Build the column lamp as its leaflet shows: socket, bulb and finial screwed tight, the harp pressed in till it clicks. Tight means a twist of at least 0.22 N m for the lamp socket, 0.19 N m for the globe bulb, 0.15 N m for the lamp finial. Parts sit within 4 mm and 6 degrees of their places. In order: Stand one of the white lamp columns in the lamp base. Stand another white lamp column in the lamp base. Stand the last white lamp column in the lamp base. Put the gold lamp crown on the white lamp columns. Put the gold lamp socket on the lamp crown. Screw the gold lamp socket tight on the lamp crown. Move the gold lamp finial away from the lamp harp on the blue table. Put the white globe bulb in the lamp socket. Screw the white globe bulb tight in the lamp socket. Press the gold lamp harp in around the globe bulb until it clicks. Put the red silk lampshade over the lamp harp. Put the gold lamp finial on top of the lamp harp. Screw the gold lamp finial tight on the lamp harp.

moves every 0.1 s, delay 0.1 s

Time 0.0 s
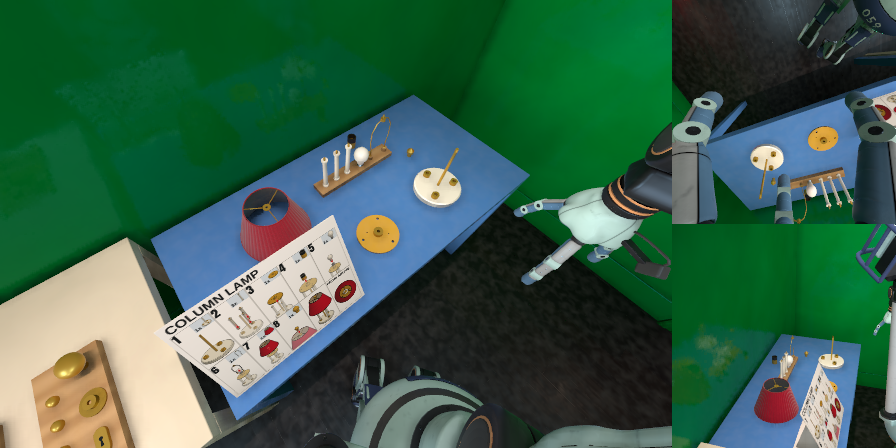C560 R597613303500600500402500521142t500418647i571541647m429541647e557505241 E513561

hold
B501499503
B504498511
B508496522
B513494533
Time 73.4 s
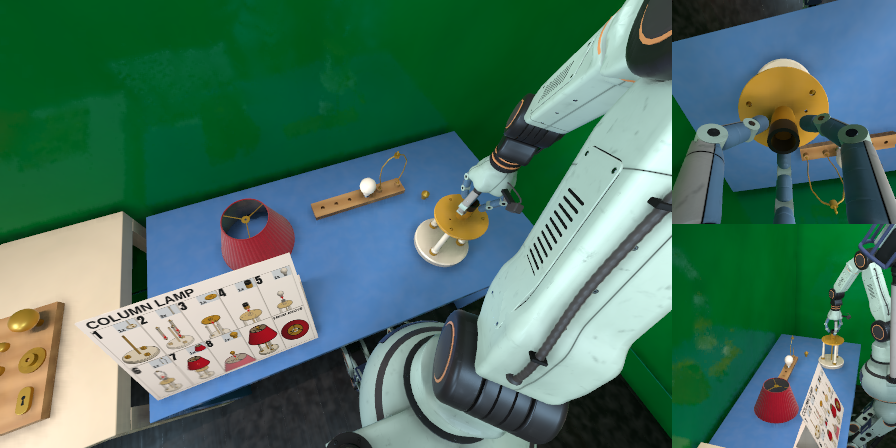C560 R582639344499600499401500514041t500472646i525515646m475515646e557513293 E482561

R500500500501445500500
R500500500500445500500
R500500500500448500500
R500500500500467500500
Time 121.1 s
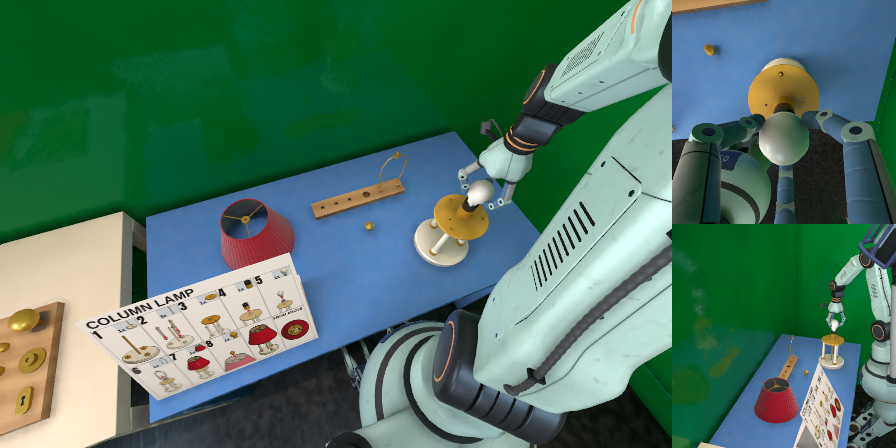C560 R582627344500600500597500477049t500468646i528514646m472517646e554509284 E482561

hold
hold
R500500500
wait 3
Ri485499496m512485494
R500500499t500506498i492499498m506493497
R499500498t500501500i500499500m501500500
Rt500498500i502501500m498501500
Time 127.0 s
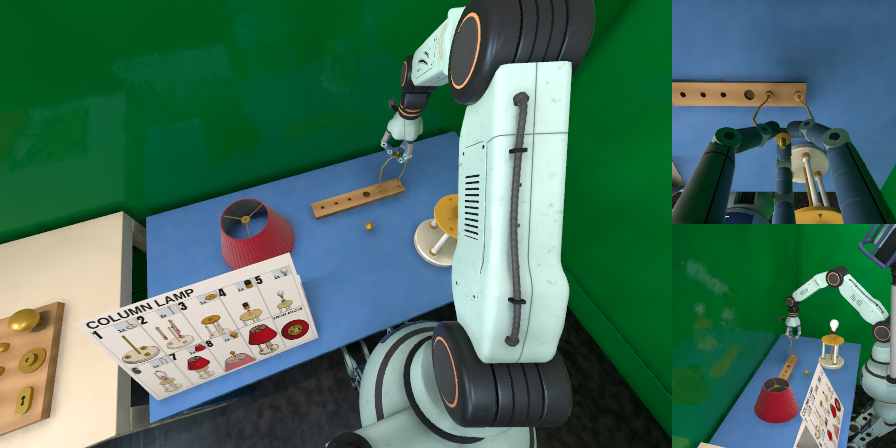C560 R543649397500600500599500485012t500486646i511506645m487508646e544538325 E482561

R503462496
R509452490
R518449481t500516491i481490488m521487486
R527451473t500518489i479489485m523485483
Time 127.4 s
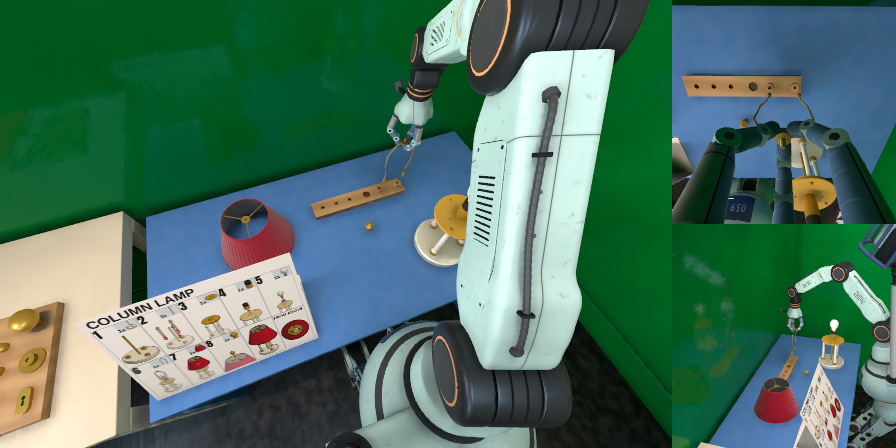C560 R547630393500600501599500485012t500486646i511506645m487508646e546528316 E482561

R533453467t500520488i476488483m526484481
R534455466m526484480
R534457465t500520488m526483480
R536460463
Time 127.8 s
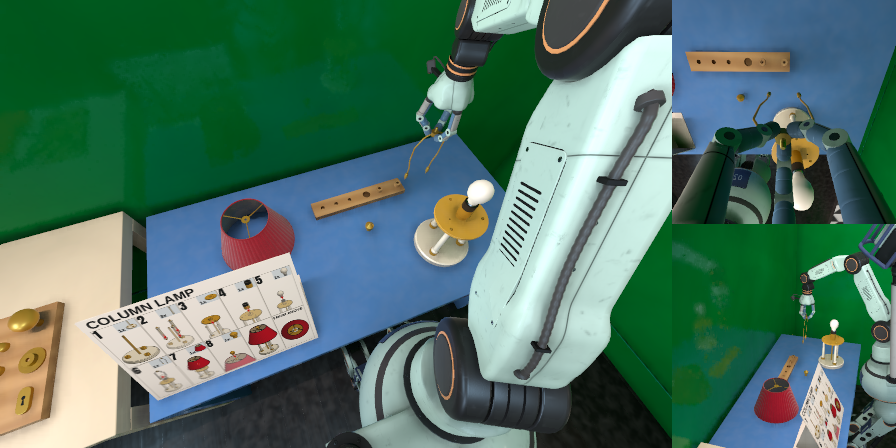C560 R562611378500600501599501485012t500486645i511506645m487508646e550515299 E482561

R536473458
R535489450
R530499447499501500500
R522501449
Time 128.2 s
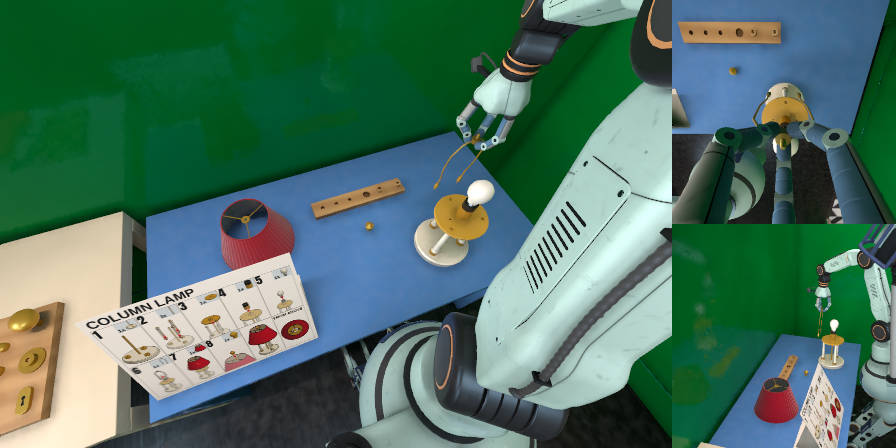C560 R576604358499600501599501484011t500486645i511506645m487508646e551508283 E482561

R516504457498500500500
R511509470
R506510483
R502505493
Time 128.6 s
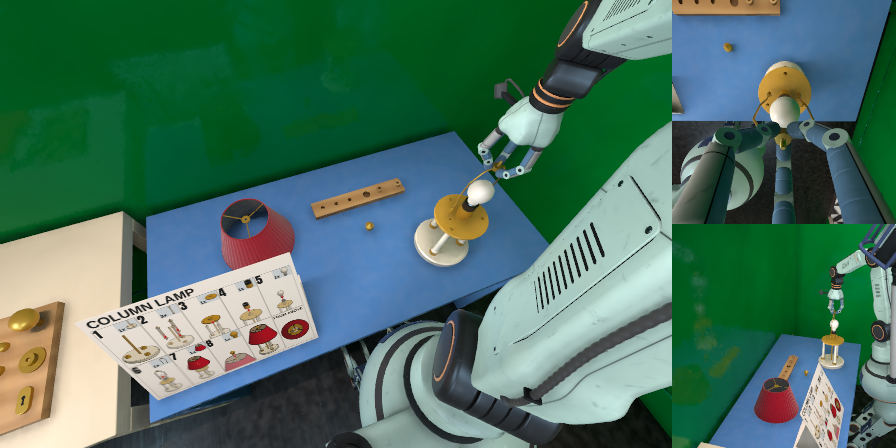C560 R582607345499600500599501484011t500486645i511506645m487508646e550506275 E482561

R501501498t500518490i479489486m524484482
Rt500514493i484492491m519487487
hold
hold
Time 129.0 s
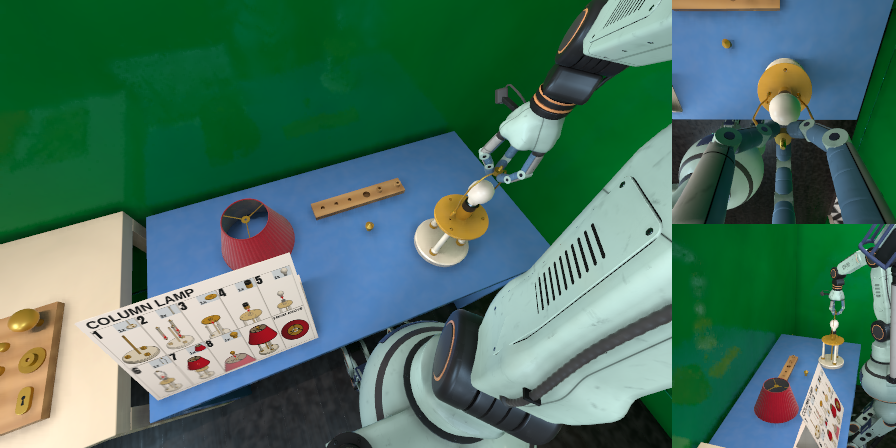C560 R582607344499600499599501484012t500486645i511506645m487507646e550506275 E482561

R500501501
R500503502498498499500
R501505502
R501506502499499499500
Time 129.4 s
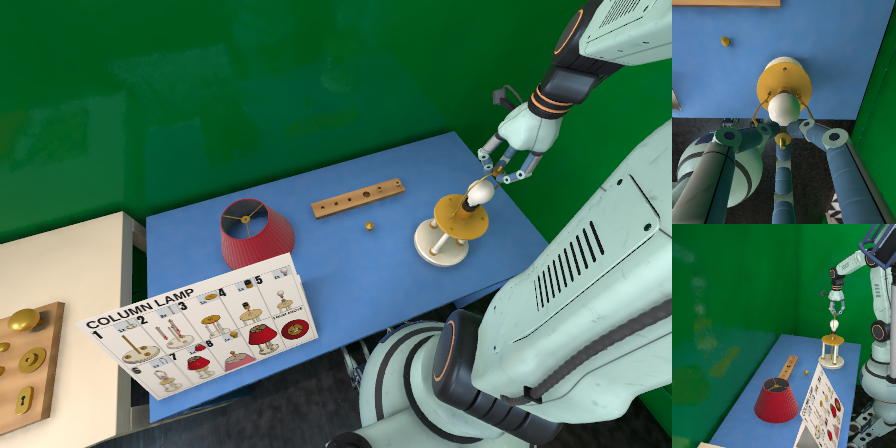C560 R582608345500600498599499486012t500486645i511506645m487507646e550506277 E482561

R500505500
R499505500
R500505500
R500506500
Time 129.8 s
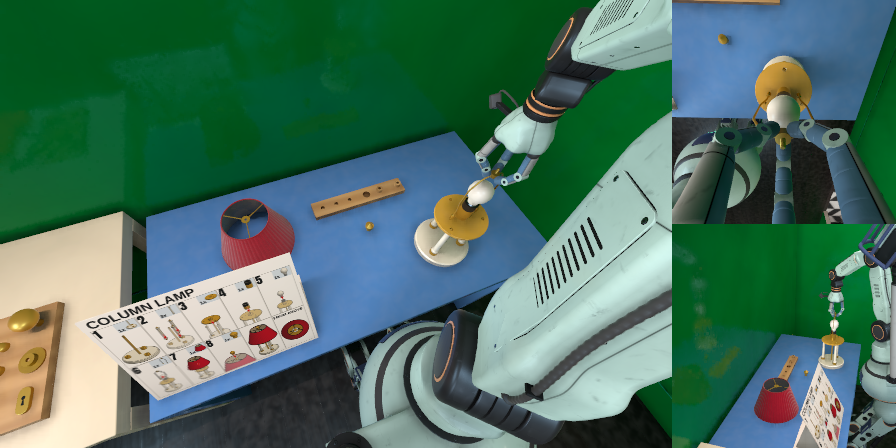C560 R582611345501600497599499486012t500486645i511506645m487507646e551506278 E482561

R500506500
R500505500i485492491
R500500500t499515492i484492490m520486486
Rt499517490i481490488m522485483
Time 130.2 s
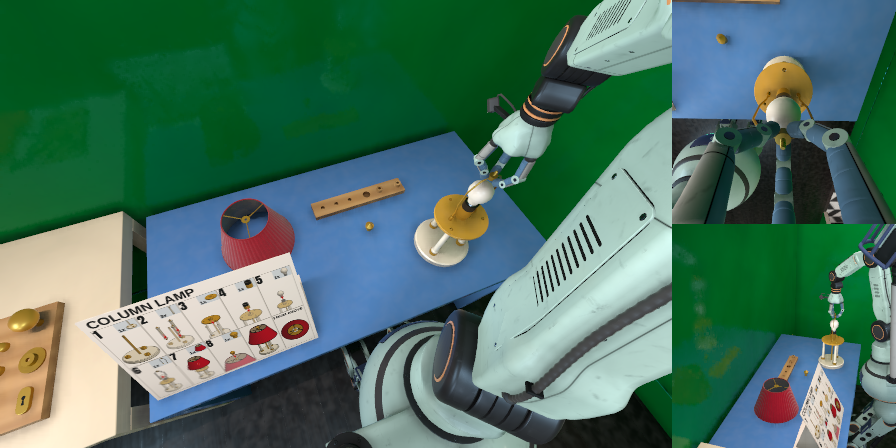C560 R582612345501600497599499486012t500486645i511506645m487507646e551507278 E482561

Rt499517490
Rt499517490
Rt499517490
hold
Rt499516491i482491489m521485485
Rt500508496i491495495m511492494
Rt500499500i500500501m500500501
R500499500t500498500i502501500m498501500
R500498500t500496500i504502500m497502500
Rt500491500i510506500m493505499
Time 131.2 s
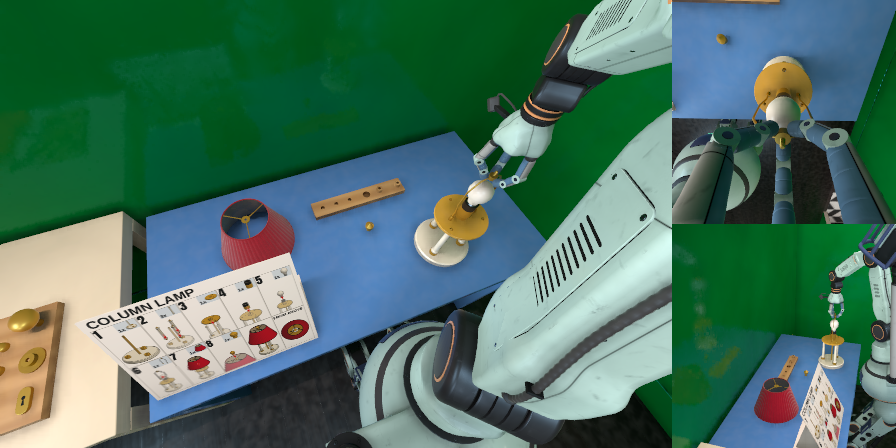C560 R582612345501600497599499486017t500483646i513507646m484508647e551507278 E482561

Rt500490500m493505499
Rt500494501m495503500
hold
Rt500498501i503502501m498501501
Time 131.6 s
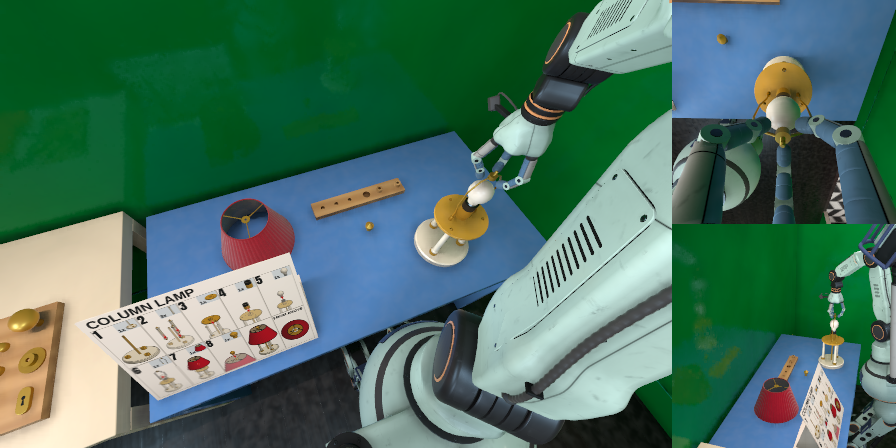C560 R582611345501600497599499486035t500474646i522512646m478513646e551507278 E482561

R500491500t500486500i512508500m488507500
R499477500t500475500i522513500m478513500
R487472500500499500500t500467500i530517500m470517500
R469477501t500464500i533519500m467519500
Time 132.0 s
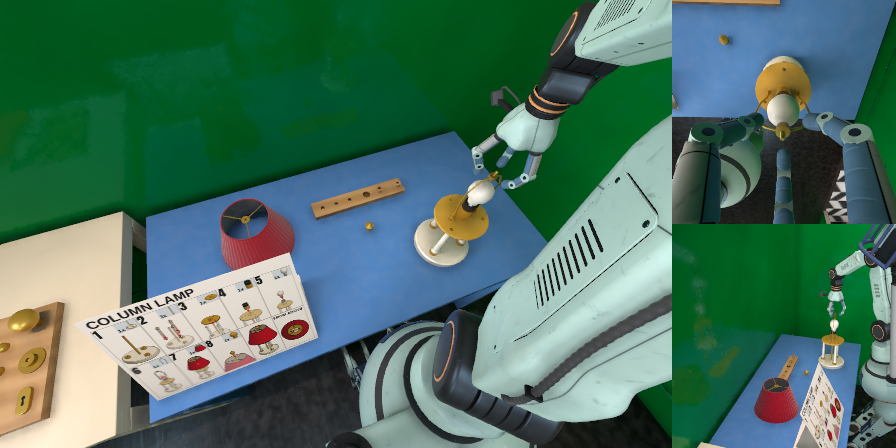C560 R582605345501600498599499487071t500455647i537521647m463521647e549505274 E482561

R452485501t500468499i526515500m474515500
R441494501t500481499i518511499m482511499
R439502501
R439507502t500498500
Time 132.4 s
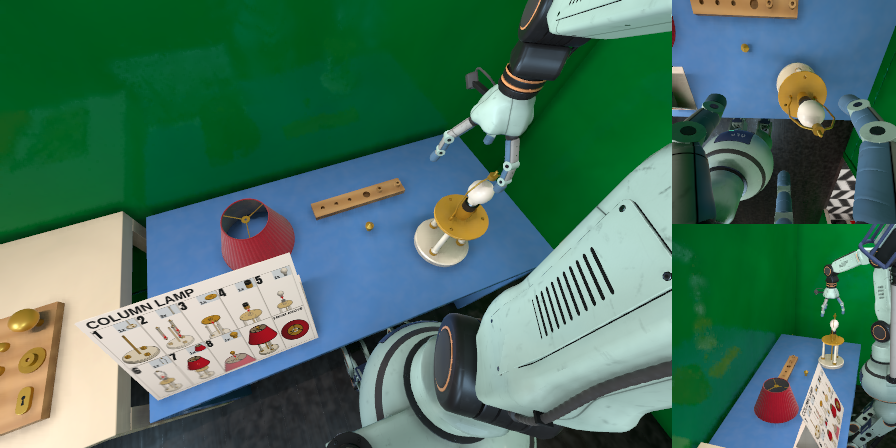C560 R560600345502600497599498487142t500419647i569540647m431540647e545504268 E482561

R439513501500500502500
R440520501
R441524501
R442524501501500502500
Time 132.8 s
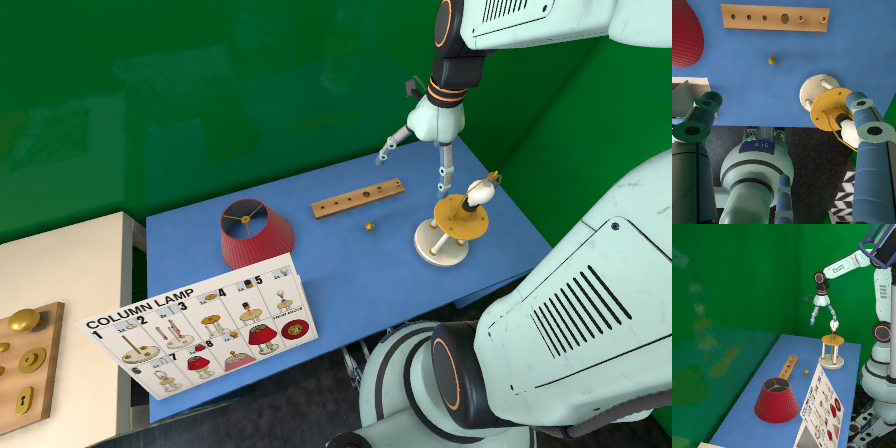C560 R534606345501600497599498487142t500418647i571541647m429541647e543505271 E482561

R441525501
R441525501
R441525501
R442524501
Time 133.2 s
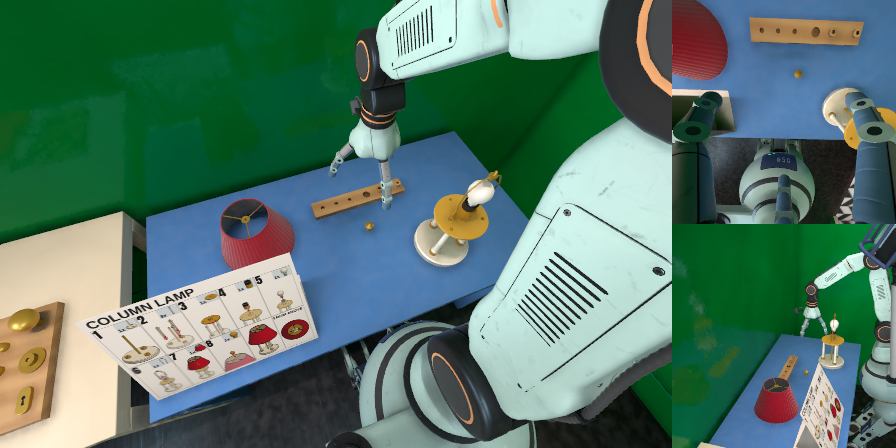C560 R509617344501600498599499487142t500418647i571541647m429541647e537508281 E482561

R442524501
R441525501501501501500
R442525500
R441525500501500502500
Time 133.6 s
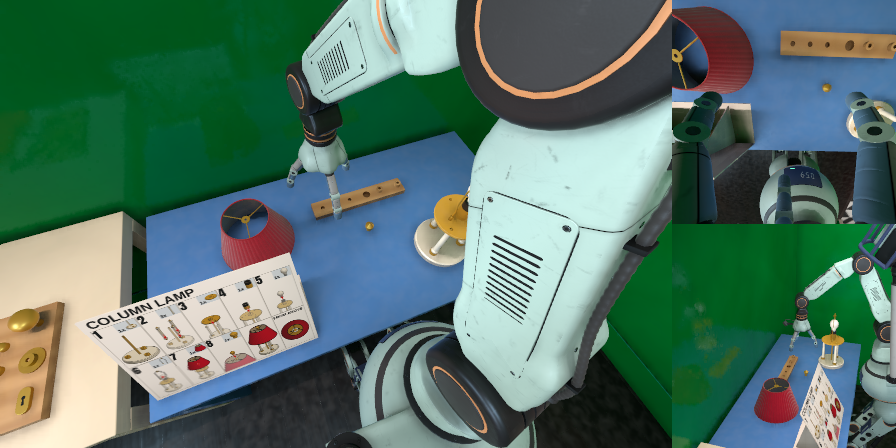C560 R484627344501600498599499487142t500418647i571541647m429541647e524515291 E482561

R442525501
R442525501
R441525501
R442525501
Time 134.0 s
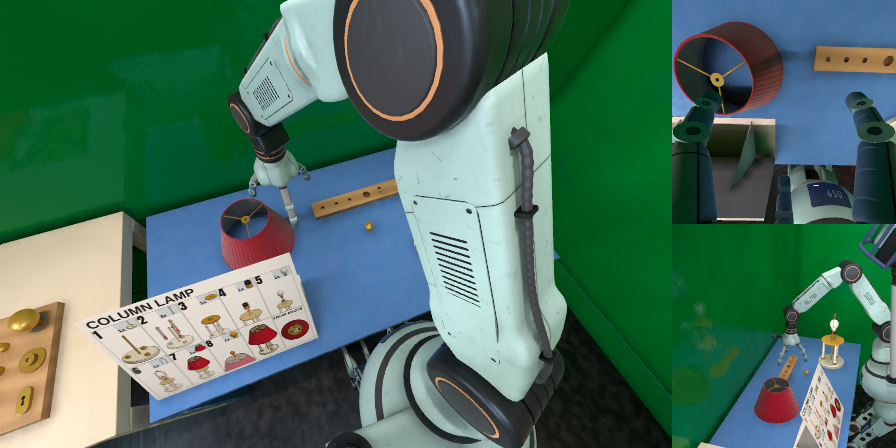C560 R459637344500600499599500487142t500418647i571541647m429541647e508526298 E482561

R446524501
R452522501501500501500
R463521501
R476520501
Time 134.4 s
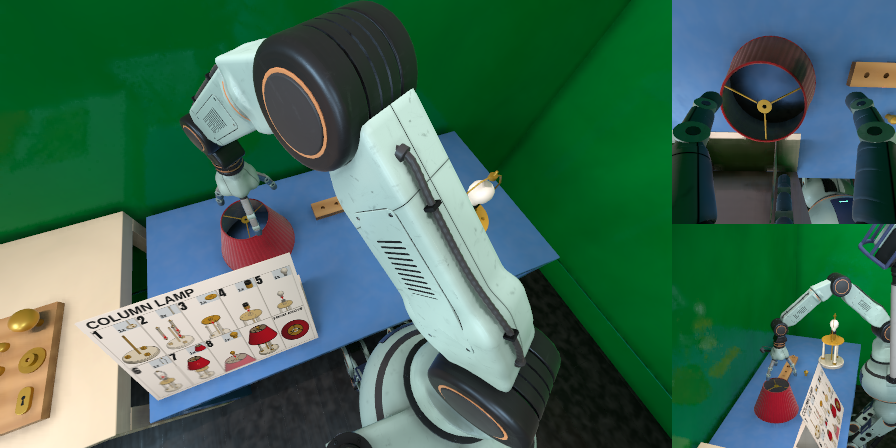C560 R437646344500600499599500487142t500418647i571541647m429541647e494538301 E482561

R488514501
R496507500
hold
hold
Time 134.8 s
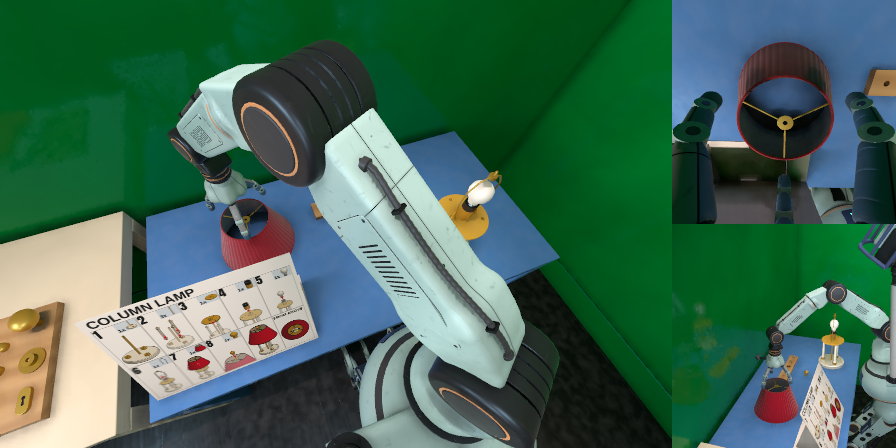C560 R432651344500600499599500487142t500418647i571541647m429541647e492542302 E482561

hold
R502509498
R503519496
R502522497
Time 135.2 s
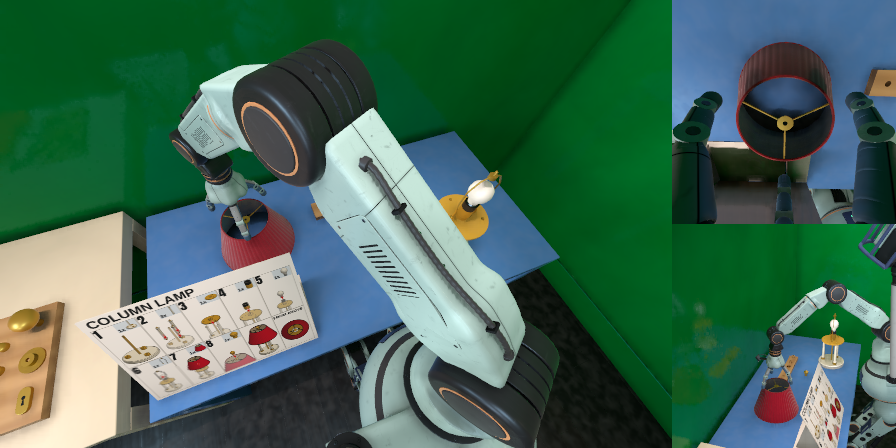C560 R432654343500600499599500487142t500418647i571541647m429541647e491543303 E482561

R501520499
R500512500
hold
hold
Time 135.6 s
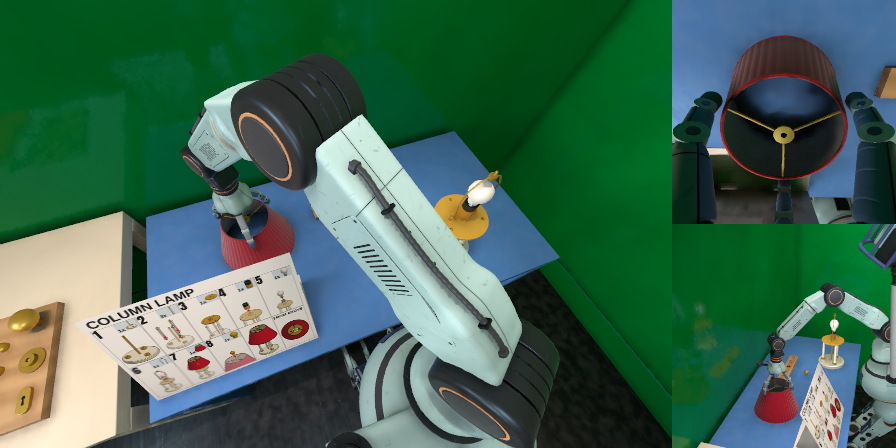C560 R433661343500600499599500487142t500418647i571541647m429541647e490546304 E482561

hold
Rt500505500i496497500m504497500
hold
Rt500505500m504498500
Ri501501500m499501500
Rt500502501i496498502m505497502
Rt500505502i490494503m510493503
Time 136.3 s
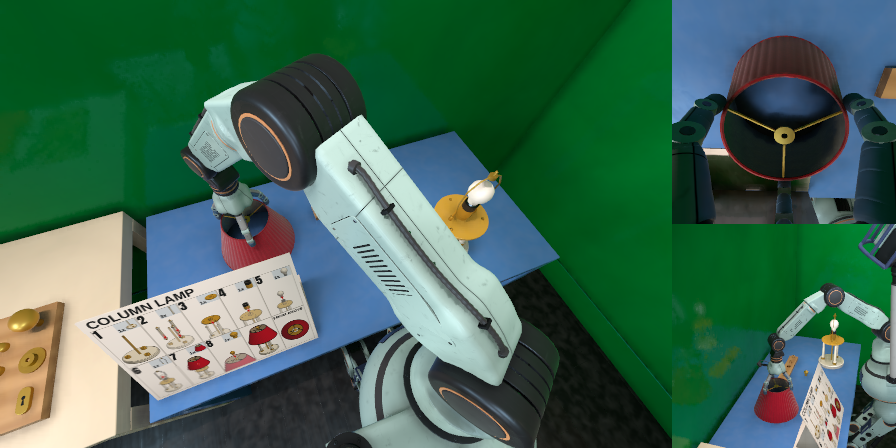C560 R433660343499600500599501487139t500423647i567539647m433539647e490545304 E482561

Rt500509503i487492504m513492504
Ri488493503
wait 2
R504486500
R511472500500501500500
R524462501500503500500
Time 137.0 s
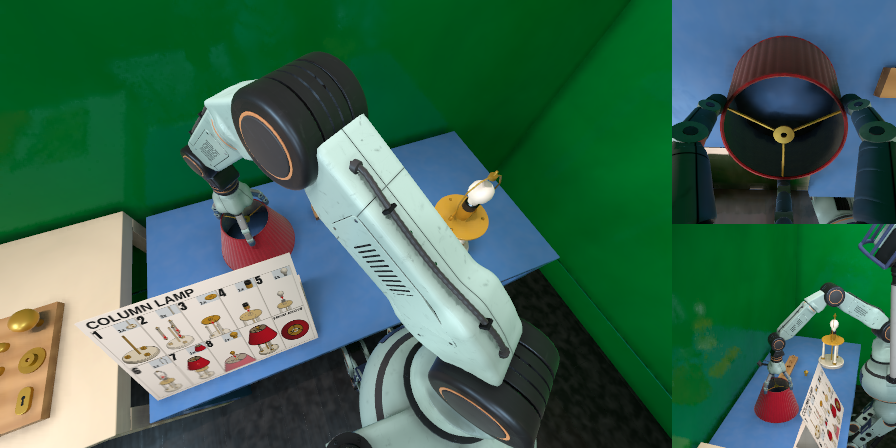C560 R434656343499600500599501487137t500423648i566538648m434538648e493541302 E482561

R537459500500505500500
R545459500500506500500
R550459500500507499500
R552460501499509499500
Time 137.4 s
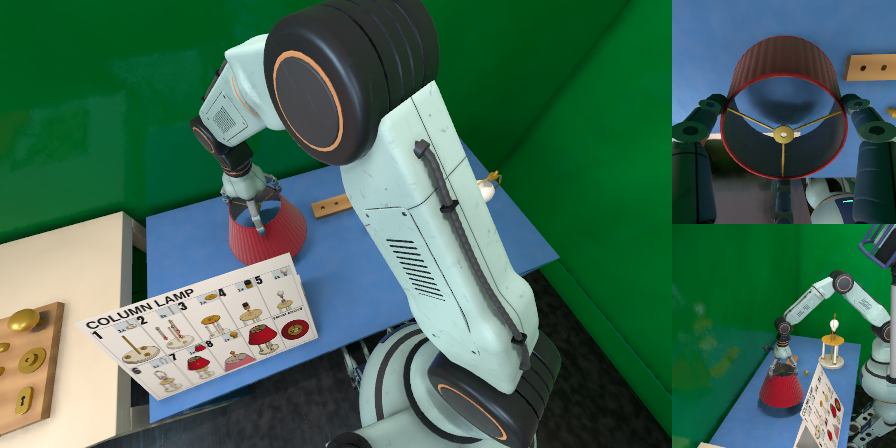C560 R450639343498600500598502479137t500423648i566538648m434538648e508525297 E482561

R552460501499510499500
R551460500499510499500
R552460500500510499500
R552460500500511499500
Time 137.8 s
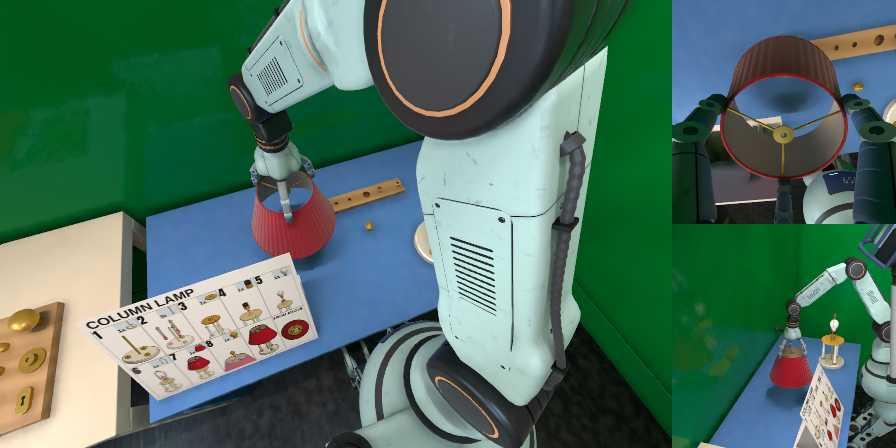C560 R472622343498600500594502465137t500423648i566538648m434538648e525513287 E482561

R552459500499512499500
R551460501499512499500
R552461501499512499500
R552461500500512498500
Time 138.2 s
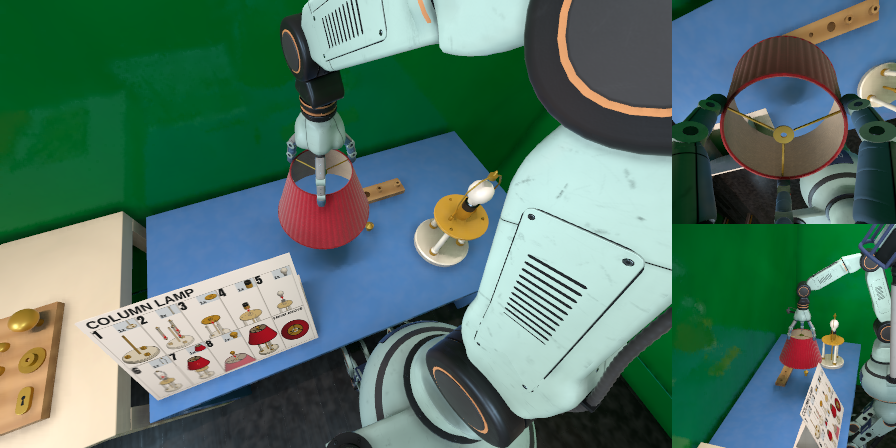C560 R495605344498600500586502449137t500423648i566538648m434538648e538506275 E482561

R553459500500513498500
R551460500499513499500i490493503m511493503
R551460501499512499500
R552460501500512499500
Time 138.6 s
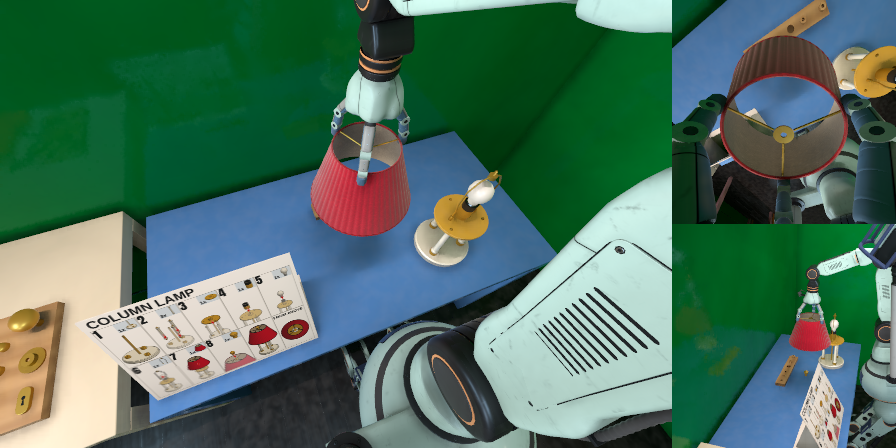C560 R517588344498600500575501434137t500423648i566538648m434538648e544504264 E482561

R552461500500512499500
R554462500499512498500
R556465501499512498500
R560476501499513499500
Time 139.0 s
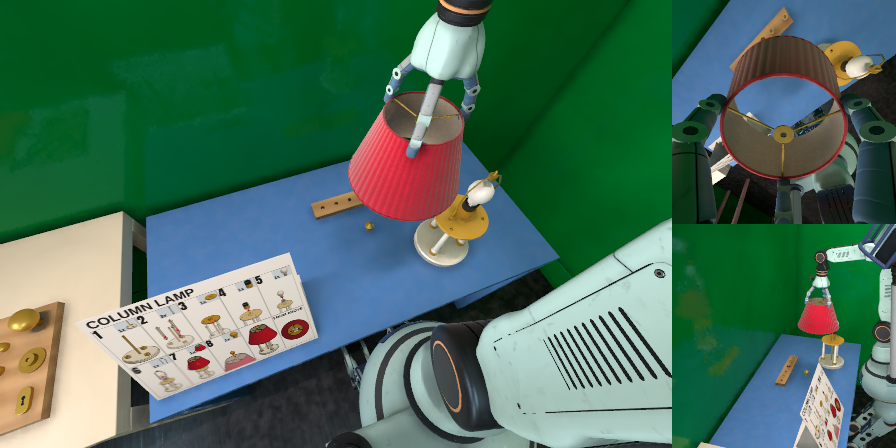C560 R540572344498600500562501422137t500423648i567537648m434538648e545503259 E482561

R563488500499513499500
R566496500500511499500
R564502500500510498500
R556516500500508498500
